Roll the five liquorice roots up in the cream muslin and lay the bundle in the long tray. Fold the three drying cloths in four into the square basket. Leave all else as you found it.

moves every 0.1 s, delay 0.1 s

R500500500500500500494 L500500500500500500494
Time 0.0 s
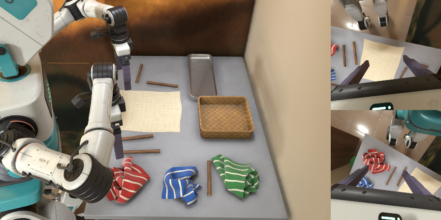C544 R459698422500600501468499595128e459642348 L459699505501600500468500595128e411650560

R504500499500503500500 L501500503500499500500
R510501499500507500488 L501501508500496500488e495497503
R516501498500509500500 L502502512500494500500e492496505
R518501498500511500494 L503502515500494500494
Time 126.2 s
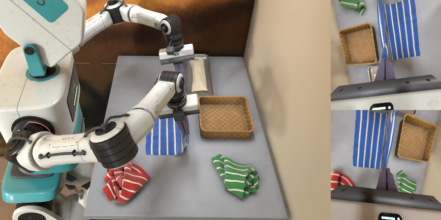C544 R518709442521596517598479499002e472634363 L519709502521596483402521501002e450656563

hold
R497500500 L496501500500500499500
R493501500500500499500 L493501500
R490502500 L490502500500500498500
R489503499500500499500 L489502500500500498500
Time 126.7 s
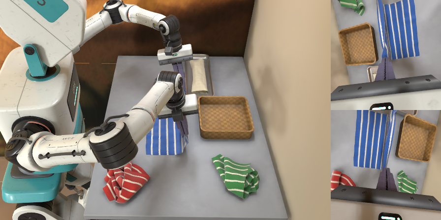C544 R517709442522596517598478499002e472634363 L517709502521596482402522501002e448656564

R488503499500500499500e495494497 L487503500500500498500
R487504500500500499500 L486504500500500498500e489499509
R485505500500500499500 L485505500500500498500
R485507500500500498500 L485507500500500497500
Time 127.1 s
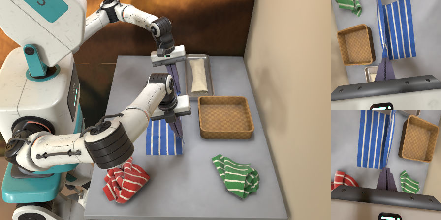C544 R512711442523596517597476499002e470631362 L512711502525595483403525501002e444656568

R484510500 L483510500500500497500
R482512499500500499500 L482511500500501497500
R483512499500500498500 L482512501500501498500
R484512500 L483513500500500498500
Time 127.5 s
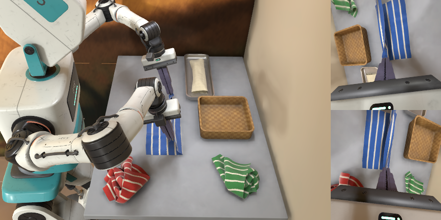C544 R504715442526595517597474499002e469631360 L505715502530594482405530501002e438658573

R485512500500500498500 L485513500500500497500
R486513500 L486512500500500497500
R486513500500500498500 L487512500500500497500
R487513500 L488513501500500498500
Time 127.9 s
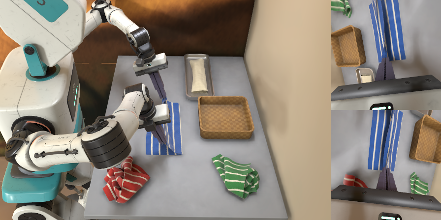C544 R498720442529594517596471499002e469630361 L498720502534593482406534501002e433661576

R490512500499500498500 L490512500500500498500
R493511499 L492512500500500497500
R495511499500500499500e501500505 L494512500500500497500
R496511500501499499500 L496511501500500498500
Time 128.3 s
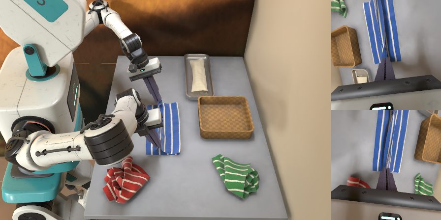C544 R493726442531594517595469499002e470631363 L493726502537591482408538501002e429664578

R497510500500500498500 L496510501500500498500
R498510500 L497509500500500498500
R499508500500500499500 L498508500500500498500
R499506500 L498507500e497499502
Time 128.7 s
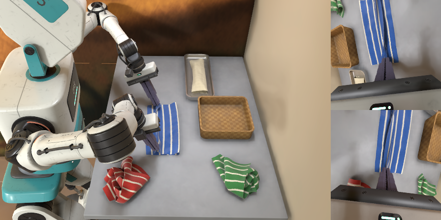C544 R492730442533593517594467499002e471631365 L491730502540590482409541501002e427666579

R499503500500500499500
hold
hold
hold
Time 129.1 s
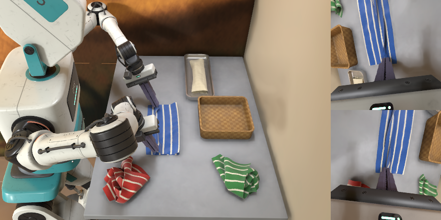C544 R491732442534592517594466499002e472632366 L491732502541589482409542501002e427666580

R500500500500500501520 L500500500500500500516
R500500500499500502500
R499499500499500502500 L496500500
R497498500499501502500 L491500500500499502500
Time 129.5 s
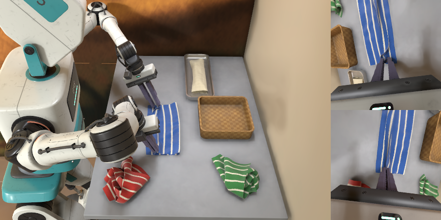C544 R491732442532593516595467499002e472632366 L491732502541589482409542501018e427666580

R496494498499501503500 L485499500500499503500
R496489496498500503500 L483499500501499504500
R495485493498500503500 L484498500501499505500
R493483491498501504500 L488497500500499505500
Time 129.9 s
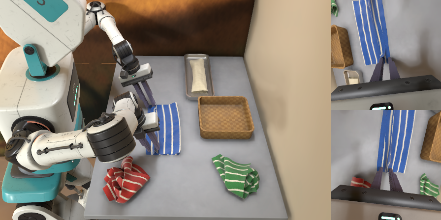C544 R489728441529595514596471499022e471631365 L484732502537591483407537500018e425666580

R494482490498501504500 L494494500500498505500
R495483489498500504500 L498489499500497505500
R497486488499500503500 L500483497500495504500
R497488486498501504500e490496487 L500480496499493504500
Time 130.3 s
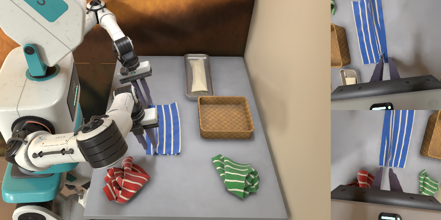C544 R487721436523597512597477499022e467628359 L482728502531594484405531496018e426664580

R497489484498501504500 L500483496499491505500
R498490482498500504500 L501487496499490505500
R498490480498500504500 L502493495498489505500
R498490478498501504517 L501498494498488506528e512494493
